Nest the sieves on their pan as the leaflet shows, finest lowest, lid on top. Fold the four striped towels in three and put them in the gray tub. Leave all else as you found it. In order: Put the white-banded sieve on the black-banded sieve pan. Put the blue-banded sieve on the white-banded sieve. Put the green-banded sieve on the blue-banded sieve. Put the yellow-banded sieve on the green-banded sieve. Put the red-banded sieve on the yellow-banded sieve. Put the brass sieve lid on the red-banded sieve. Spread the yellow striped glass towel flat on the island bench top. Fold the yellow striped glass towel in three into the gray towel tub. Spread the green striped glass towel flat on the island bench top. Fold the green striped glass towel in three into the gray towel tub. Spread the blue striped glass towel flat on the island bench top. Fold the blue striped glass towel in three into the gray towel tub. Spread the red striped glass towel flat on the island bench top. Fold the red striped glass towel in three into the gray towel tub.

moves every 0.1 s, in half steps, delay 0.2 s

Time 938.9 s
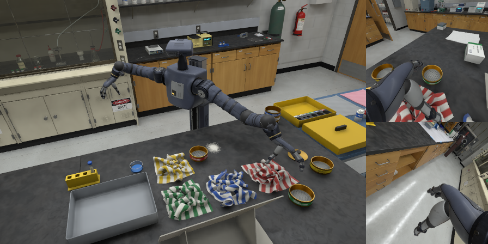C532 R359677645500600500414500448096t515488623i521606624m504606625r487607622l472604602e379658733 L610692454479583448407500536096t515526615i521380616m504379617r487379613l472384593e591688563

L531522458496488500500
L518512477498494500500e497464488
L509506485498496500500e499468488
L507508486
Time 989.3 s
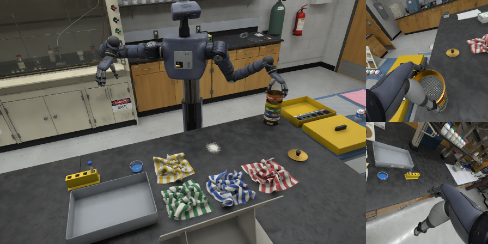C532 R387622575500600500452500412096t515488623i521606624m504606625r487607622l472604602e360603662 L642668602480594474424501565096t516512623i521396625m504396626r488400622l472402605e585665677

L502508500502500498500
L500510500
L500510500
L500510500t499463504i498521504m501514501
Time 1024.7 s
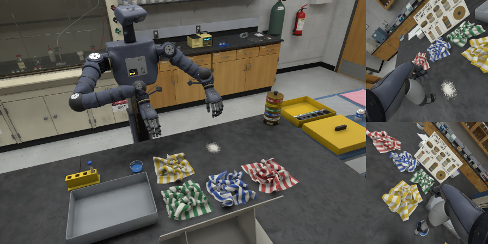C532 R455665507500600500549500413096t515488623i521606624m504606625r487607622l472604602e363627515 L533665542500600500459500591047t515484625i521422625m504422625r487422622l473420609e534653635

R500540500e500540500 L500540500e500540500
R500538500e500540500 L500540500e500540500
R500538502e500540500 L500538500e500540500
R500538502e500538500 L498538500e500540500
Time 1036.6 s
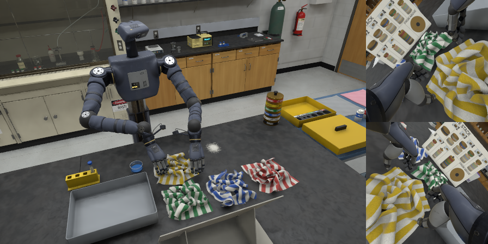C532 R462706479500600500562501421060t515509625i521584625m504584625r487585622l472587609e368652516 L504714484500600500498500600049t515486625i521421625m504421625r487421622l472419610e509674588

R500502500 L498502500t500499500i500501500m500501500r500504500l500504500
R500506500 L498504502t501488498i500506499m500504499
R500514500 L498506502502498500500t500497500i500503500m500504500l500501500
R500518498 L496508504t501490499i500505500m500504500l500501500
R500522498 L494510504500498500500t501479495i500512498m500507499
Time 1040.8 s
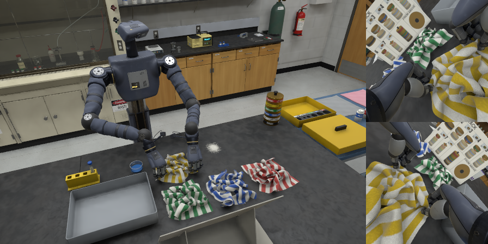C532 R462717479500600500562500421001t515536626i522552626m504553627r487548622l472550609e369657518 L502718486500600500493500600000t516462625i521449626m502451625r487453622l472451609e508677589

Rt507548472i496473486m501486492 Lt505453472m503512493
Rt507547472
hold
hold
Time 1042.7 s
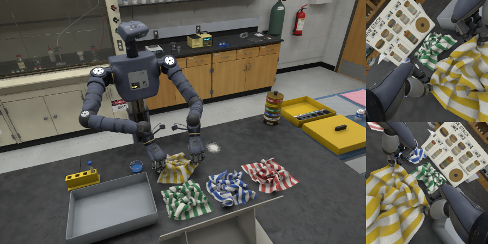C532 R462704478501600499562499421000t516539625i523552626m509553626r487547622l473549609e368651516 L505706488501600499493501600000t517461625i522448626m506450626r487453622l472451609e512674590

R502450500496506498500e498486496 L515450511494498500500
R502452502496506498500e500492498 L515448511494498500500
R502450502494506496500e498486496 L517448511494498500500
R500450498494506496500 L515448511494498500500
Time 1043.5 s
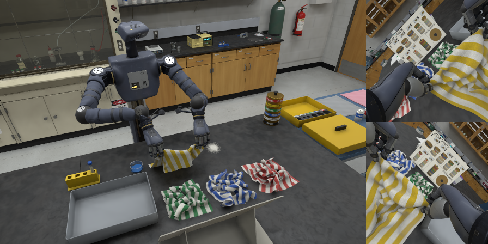C532 R463682478505600492554491417000t516539625i523552626m509553626r487547622l473549609e367644514 L512683493501600490490510599000t517461625i522448626m506450626r487453622l472451609e520669594

R500456500496506498500 L513454511496498500500
R500468500496506498500 L509466509496500500500
R502480500 L506480504498500500500
R500490500 L504490502
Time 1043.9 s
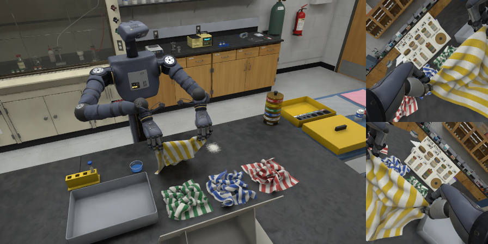C532 R463673478507599489551487415000t516539625i523552626m509553626r487547622l473549609e367639513 L515673494501599487488513598000t517461625i522448626m506450626r487453622l472451609e523666594

L502496500
hold
hold
hold
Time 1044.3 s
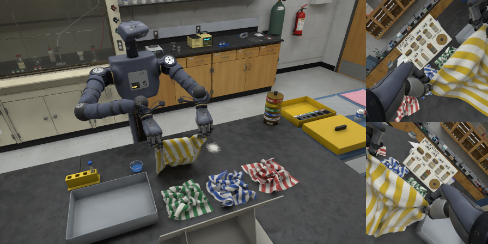C532 R463670478507599487549485414000t516539625i523552626m509553626r487547622l473549609e367638513 L516670495501599486488514598000t517461625i522448626m506450626r487453622l472451609e524666594

hold
hold
R500498502
hold
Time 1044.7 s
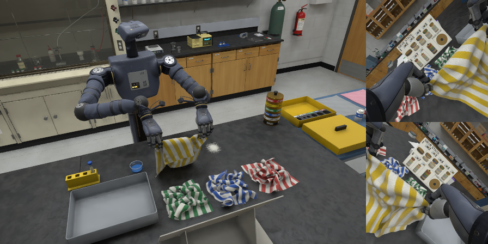C532 R463670478507599487549485414000t516539625i523552626m509553626r487547622l473549609e367638513 L516670495501599486488514598000t517461625i522448626m506450626r487453622l472451609e524665594

hold
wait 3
R500498502 L500494502498500500500
R500496504498500500500 L500488506
R497490508498500498500 L499478510496500498500
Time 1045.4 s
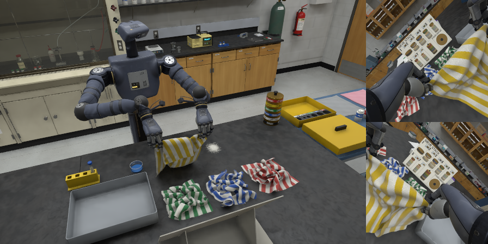C532 R463670478507599487549486414000t516539625i523552626m509553626r487547622l473549609e367638513 L516670495501599486488514598000t517461625i522448626m506450626r487453622l472451609e524665594

R497486512496500498500 L499466512494500498500
R497482516496500498500 L499454516494500500500
R499480518496500498500 L499446520494500500500
R499476520496500498500 L500444522492500499500
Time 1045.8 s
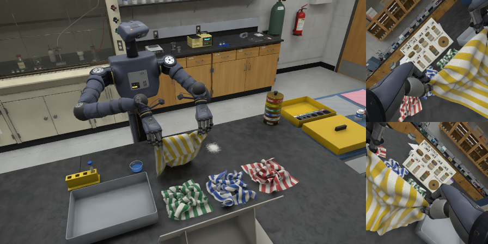C532 R463667480508599485549483415000t516539625i523552626m509553626r487547622l473549609e367638512 L516665497502598482488518598000t517461625i522448626m506450626r487453622l472451609e525665595

R499476520496500498500 L500442522492500499500
R499476520494502498500 L500442522492500499500
R496478522494502498500 L500440522492500499500
R496478526496500498500 L498442526492500499500
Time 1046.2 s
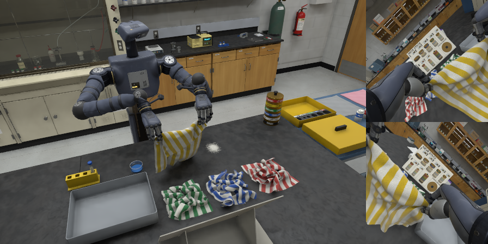C532 R463662484510598482549479415000t516539625i523552626m509553626r487547622l473549609e366636512 L516652502503597476489524596000t517461625i522448626m506450626r487453622l472451609e528662596

R496478530496500498500 L496448530494502500500
R493484542e496502500 L493462542
R488490553e496506500 L488476553502504500500
R486494559500500500500 L488488559504504500500
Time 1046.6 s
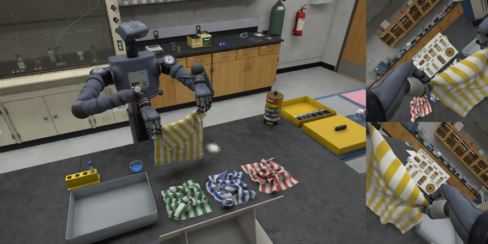C532 R462657490512597478548475416000t516539625i523552626m509553627r487547622l473549609e365634512 L515640507503596471489529595000t517461625i522448626m506450626r487453622l472451609e530658597

R486496559 L486494559504504500500
R486498559 L486496559504504500500
R487498561 L486498559506504500500
R487498561 L486498559506506500500
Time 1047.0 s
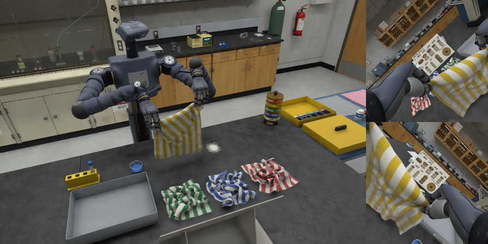C532 R459656503512597478548475416000t516539625i523552626m509553627r487547622l473549609e365635512 L512637521503596473492527596000t517461625i522448626m506450626r487453622l472451609e534658601

R487498561e508474497 L486496559506506500500e525484540
R486498559e506452496 L488496559506504500500e533474549
R486498557e508446497 L488496557506504500500e531472548
R488500549e512452499 L488496549504504500500e527474544
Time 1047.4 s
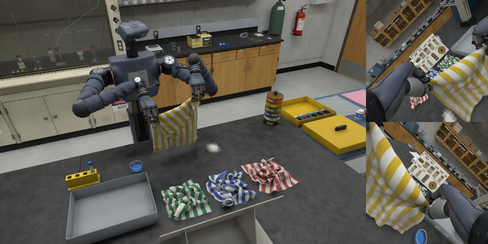C532 R456656516513597478548475416000t516539625i523552626m509553627r487547622l473549609e367633512 L509637534502597476495524597000t517461625i522448626m506450626r487453622l472451609e538658608

R491498539e512458501 L491496537504504500500e520482534
R494500526e510470501 L494498524
R497500514e506480500 L495498514
R498500506e502490500 L498500506
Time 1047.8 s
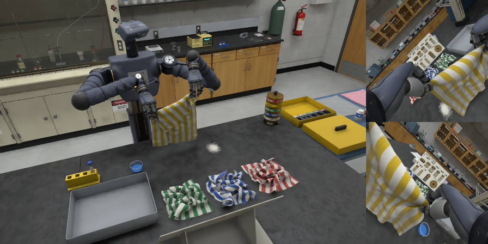C532 R454656526512597478548475416000t516539625i523552626m509553627r487547622l473549609e369622511 L507636544501598479498521598000t517461625i522448626m506450626r487453622l472451609e543652618

Re500496500
hold
hold
hold
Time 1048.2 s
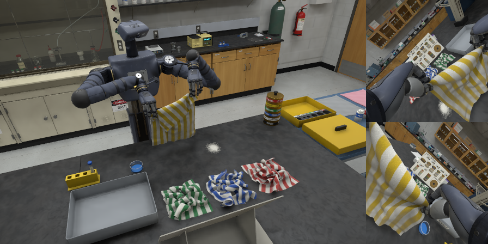C532 R453656528512597478548475416000t516539625i523552626m509553627r487547622l473549609e370619511 L507636545501598479498521598000t517461625i522448626m506450626r487453622l472451609e544652619

hold
hold
hold
hold
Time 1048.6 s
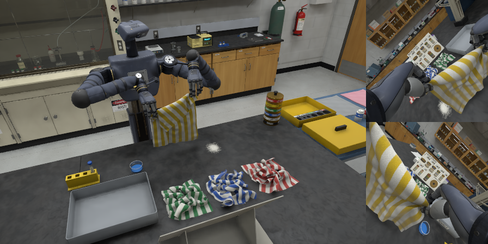C532 R453656527512597479548475416000t516539625i523552626m509553627r487547622l473549609e370619511 L507636545501598480498520598000t517461625i522448626m506450626r487453622l472451609e544652619

hold
hold
hold
hold
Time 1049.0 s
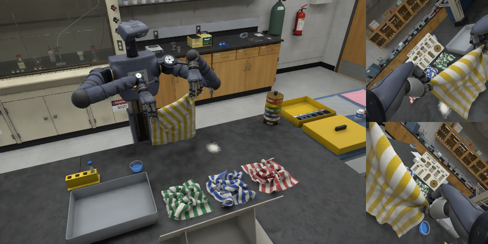C532 R453656527512597479548475416000t516539625i523552626m509553627r487547622l473549609e370619511 L507636545501598480498520598000t517461625i522448626m506450626r487453622l472451609e544652619

hold
hold
hold
hold
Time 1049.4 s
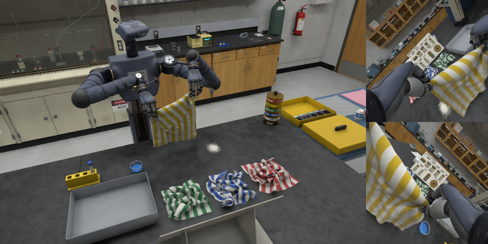C532 R453656527512597479548475416000t516539625i523552626m509553627r487547622l473549609e370619511 L507636545501598480498520598000t517461625i522448626m506450626r487453622l472451609e544652619

hold
hold
hold
hold
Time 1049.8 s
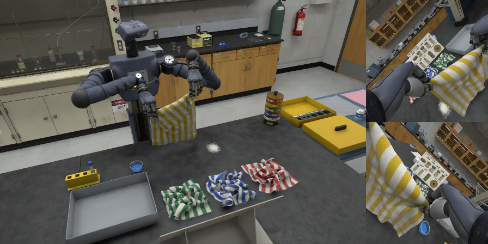C532 R453656527512597479548475416000t516539625i523552626m509553627r487547622l473549609e370619511 L507636545501598480498520598000t517461625i522448626m506450626r487453622l472451609e544652619

hold
hold
hold
hold
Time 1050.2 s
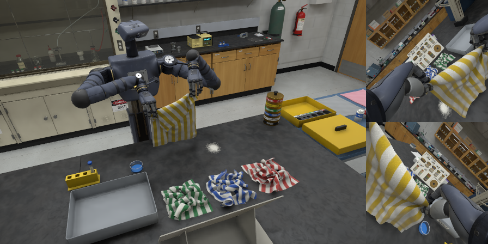C532 R453656527512597479548475416000t516539625i523552626m509553627r487547622l473549609e370619511 L507636545501598480498520598000t517461625i522448626m506450626r487453622l472451609e544652619

hold
hold
hold
hold
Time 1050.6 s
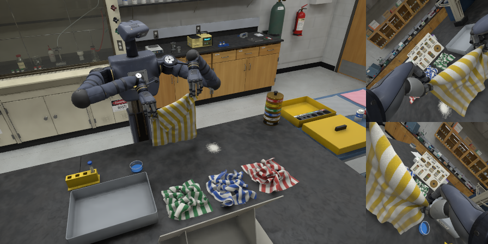C532 R453656527512597479548475416000t516539625i523552626m509553627r487547622l473549609e370619511 L507636545501598480498520598000t517461625i522448626m506450626r487453622l472451609e544652619

hold
hold
hold
hold
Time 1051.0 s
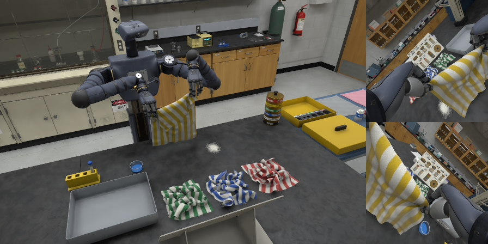C532 R453656527512597479548475416000t516539625i523552626m509553627r487547622l473549609e370619511 L507636545501598480498520598000t517461625i522448626m506450626r487453622l472451609e544652619

hold
hold
R500508500 L500506500
R502520498 L500514498
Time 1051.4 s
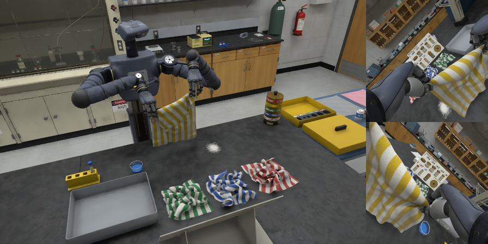C532 R453656527512597479548475416000t516539625i523552626m509553627r487547622l473549609e370619511 L507636545501598480498520598000t517461625i522448626m506450626r487453622l472451609e544652619

R502538496 L501526492
R505552492 L501536486502500502500
R507556482 L504542478
R510554473502498500500 L508546469
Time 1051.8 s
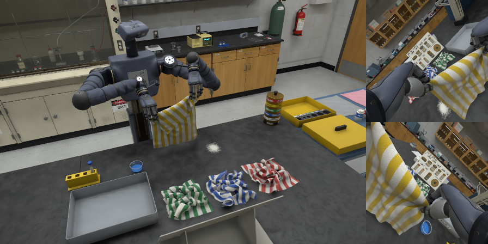C532 R454662527512597479548475416000t516539625i523552626m509553627r487547622l473549609e370622511 L507640544501598480498520598000t517461625i522448626m506450626r487453622l472451609e543654620

R513548465504498500500 L511546459502500500500
R513544459504500502500 L513544455
R513542457504500502500 L515542455502500500500
R515540457504500502500 L515542455
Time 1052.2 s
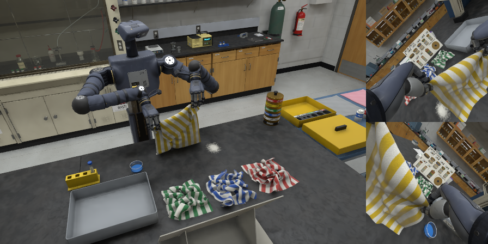C532 R456673520511597480549477416000t516539625i523552626m509553627r487547622l473549609e368628511 L509650536500598482498518598000t517461625i522448626m506450626r487453622l472451609e541659621

R515540457504500500500 L513542455
R515540457504500500500 L513542455502500500500
R513540457504500502500 L513542455
R513540459504500502500 L515542455
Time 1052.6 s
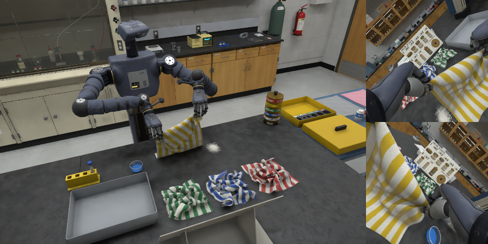C532 R460683511510598484549481415000t516539625i523552626m509553627r487547622l473549609e367632512 L512660526500599483498517599000t517461625i522448626m506450626r487453622l472451609e538663619

R513538461504500502500 L515546457502500500500
R513536463 L515546457
R510534467502500500500 L513546459502500498500
R508534471 L515546461
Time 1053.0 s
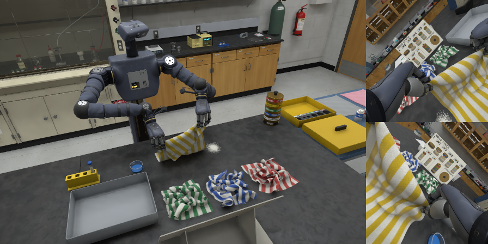C532 R463692502507599487549485414000t516539625i523552626m509553627r487547622l473549609e368635512 L515670516499599485498515599000t517461625i522448626m506450626r487453622l472451609e535666614

R508534473502500500500 L513548461500500500500
R510534473 L513548461502500500500
R510532473502500500500 L515548461
R508532471 L515548461
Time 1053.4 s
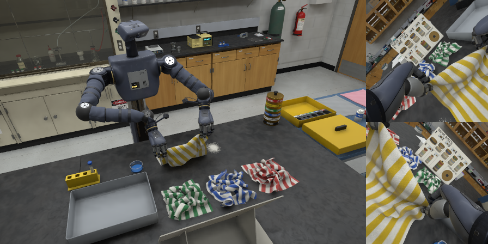C532 R465700495507599489549487414000t516539625i523552626m509553627r487547622l473549609e369638513 L518681507500599487498513599000t517461625i522448626m506450626r487453622l472451609e532668610

R508532471502500502500 L513548463502500500500
R508532473 L513548463
R508530473 L515546463
R508528475502500500500 L513544465
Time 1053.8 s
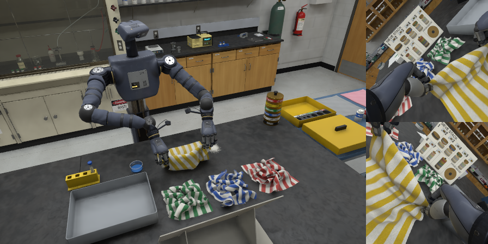C532 R467707488506599490550489414000t516539625i523552626m509553627r487547622l473549609e372641514 L522692499499599489499511599000t517461625i522448626m506450626r487453622l472451609e528670605

R505522482 L508532475502500500500
R503514488 L505520484
L503508492
R500500500
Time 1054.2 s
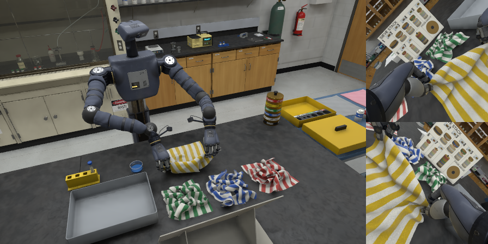C532 R468713484505600492550490414000t516539625i523552626m509553626r487547622l473549609e375644514 L524700492499600490499509600000t517461625i522448626m506450626r487453622l472451609e524670599

hold
hold
hold
hold
Rt505541477i496477489m496487493r500503500l499502500 Lt504458476i497524488m499510494r500497500l500498501
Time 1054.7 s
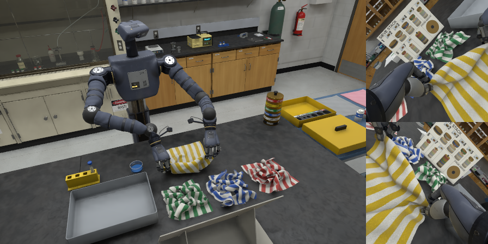C532 R468713483505599491550490414000t516539625i523552626m509553626r487547622l473549609e375644515 L524701491499600490499510600000t517461625i522448626m506450626r487453622l472451609e523670598

Rt502519491i498494497m496499497r500508500l497511501 Lt501481490i499506496m499496498r500488501l498489502
Rt500490498i499515499m497515499r498525502l498524501 Lt498510499i499485500m499482500r499478502l499478501
Rt500479499i499522499m499517499r499524500l500525500 Lt498522500i499479499m500476501r500479500l500477500
Rt500474500i499523498m499517499r501518500l502517499 Lt499527500i499478498m500479500r501487499
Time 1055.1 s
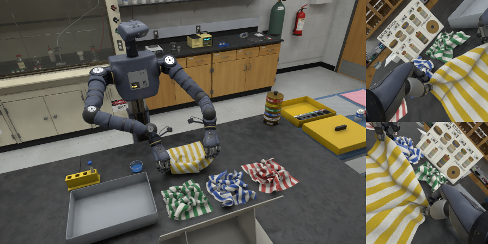C532 R468713483506599491550490414000t515540625i522554626m505555626r487552622l471555610e375644515 L524701491499600490499510600000t517459624i522445626m504448625r487446622l471445610e523670598

Rt500484501i499513500m499511500r502508498l502508499 Lt499517500i500487499m500489500r501491498l501491499
Rt500495500i500504500 Lt500505500i500496500r500494499l501495499
Rm500502500
Rt500501500i500499500r500501500 Li500502500r500498500
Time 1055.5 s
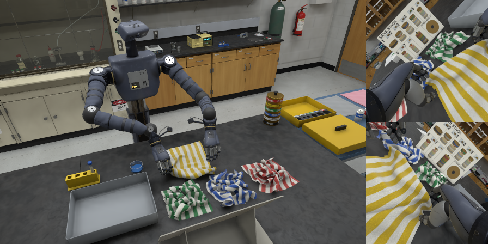C532 R468713483506599491550490414043t515517624i521576625m504574625r487574622l472577610e375644515 L524701491499600490499510600044t515483624i521423625m504425625r488427622l471424610e523670598

Ri500499500 Lm500501500
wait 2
R500488502 L500492502500498498500
R498474504 L500482506
R496452506500502500500 L497466512500498500500
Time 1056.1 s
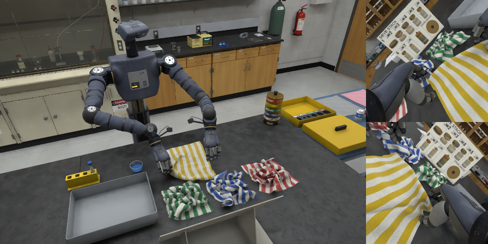C532 R468713483505599491550490414042t515518624i521575625m504575625r488576621l472577610e375644515 L524701491499600490498510600042t515482624i521425625m504425625r487424621l472422609e523670598

R495438512 L494456522500496500500
R490442525502502502500 L491462541500494500500
R485456541 L485476561502494500500
R482472549504502502500 L483490571504494500500
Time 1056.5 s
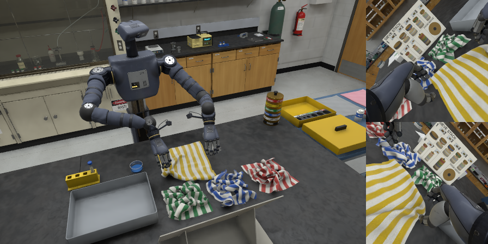C532 R467702485505599491549490413042t515518624i521575625m504575625r488576621l472577610e373639513 L523693495501599490496510599042t515482624i521425625m504425625r487424621l472422609e525669600

R480486551504502502500 L482500577506494500500
R480494551504502502500 L482506577506494500500
R480498551504502504500 L482508577506494500500
R482506553506502504500 L482516575506494500500
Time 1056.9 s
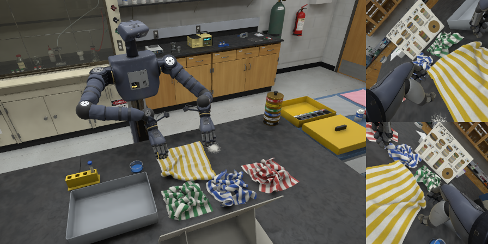C532 R463696496504600493548492412042t515518624i521575625m504575625r488576621l472577610e370636512 L520691511501600493491508599042t515482624i521425625m504425625r487424621l472422609e530672611

R482514555506502502500 L483526573506496502500
R480522555504502502500 L483534569506496502500
R480528553504502502500 L483538565504496500500
R482530551504502502500 L481540563504496500500
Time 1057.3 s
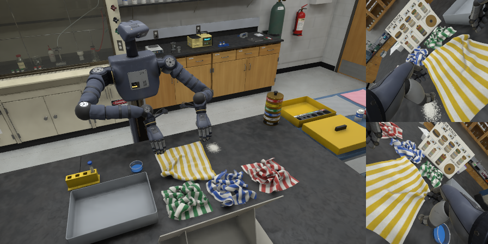C532 R459698508502600497546496411042t515518624i521575625m504575625r488576621l472577610e369637512 L516696528501600496487504599042t515482624i521425625m504425625r487424621l472422609e532674625

R483528547504502502500 L484538557506496502500
R487520535 L489528543
R492512523502500502500 L494518528502498500500
R497506512 L495508512
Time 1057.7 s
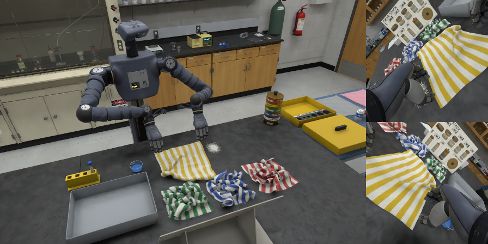C532 R455705519500600499545499411042t515518624i521575625m504575625r488576621l472577610e369641513 L513704541500600499484501599042t515482624i521425625m504425625r487424621l472422609e533676639

R498502502502500500500
hold
R500500500 L500500500
L500502500
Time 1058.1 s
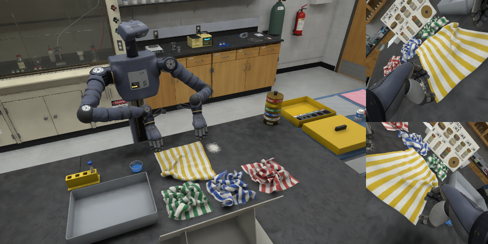C532 R454706521500600500545500411042t515518624i521575625m504575625r488576621l472577610e369642514 L512706543500600499483501599042t515482624i521425625m504425625r487424621l472422609e533676642

R500506500 L502506500
R500512500 L500512500
R500520502 L500520500
R500528504 L500528500
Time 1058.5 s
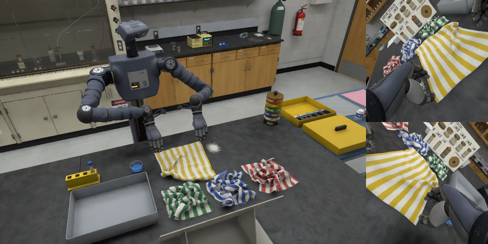C532 R454706521500600500545500411042t515518624i521575625m504575625r488576621l472577610e369643514 L512706543500600499483501599042t515482624i521425625m504425625r487424621l472422609e533676642

R500534504 L500534502
R500534502 L500534502502500500500
R498534502 L500534500
R498532502 L498532500
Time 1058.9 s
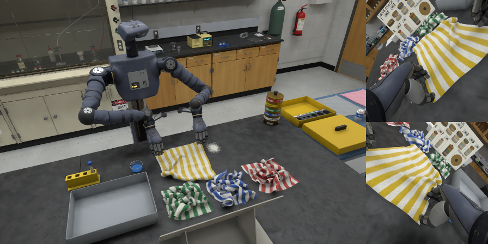C532 R454712522500600500545500411042t515518624i521575625m504575625r488576621l472577610e369646515 L512712544500600500483500599042t515482624i521425625m504425625r487424621l472422609e531677644

R500524502 L498524500
R500514502 L500514500
R500506500500498500500
L500506502m500499500
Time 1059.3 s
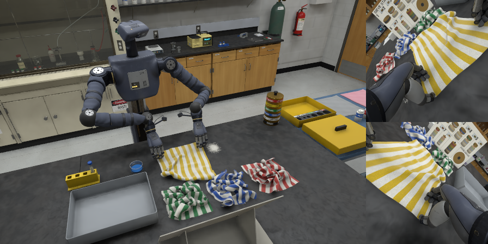C532 R454719522500600500545500411042t515518624i521575625m504575625r488576621l472577610e370649516 L512719543500600500483500599042t515482624i521425625m504426625r487424621l472422609e529679645

R500504500500500500500
Rm500500501
Rt500504500i500496500m500497501r500496500l500497500 Lt500496500i500503501m500503501r500504500l500505500
Rm500496500r500495500 Lt500495500m500504501r500505500l500506500
Rt500504500i500495500m500495500l500496500 Li500504500m500504500r500505500
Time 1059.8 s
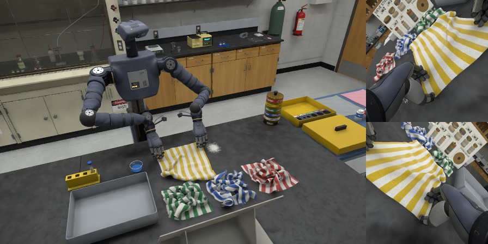C532 R454719522500600500545500411042t515518624i521575625m504575625r488576621l472577610e370649516 L512719543500600500483500599042t515482624i521425625m504425625r487424621l472422609e529679645

Rt500504500i500495500m500495500r500495500l500496500 Lt500495500i500507500m500505500r500505500l501506500
Rm500496500r500495500l500496500 Lt500496500m500505500r500505500l501505500
Rt500504500i500495500m500496500l500496500 Lt500495500i500506500m500505500r500505500l500505500
Rt500504500i500495500m500496500r500495500l500495500 Lt500495500i500507500m500505500r500505500l500505500
